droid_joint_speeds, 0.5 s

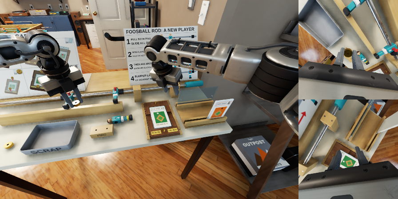R joints 92 1 -95 63 74 -97 -90, 547 -30 136, 23 -32 -92, -49 -85 18, 43. L joints 106 68 -105 107 -85 88 92, 416 333 147, 0 0 -100, 81 -58 0, 24. Torso joints 422. Base. Head 7 42. Camera 123 11 461, 73 10 -67, 13 -99 0

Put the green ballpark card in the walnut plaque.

[0.01, -0.21, -0.10, -0.29, -0.16, -0.17, 0.50, 0.63, 0.00, 0.00, 0.00, 0.00, 0.00, 0.00, 0.00, 0.88, 0.000, 0.000, 0.000, 0.000, 0.00, 0.00]
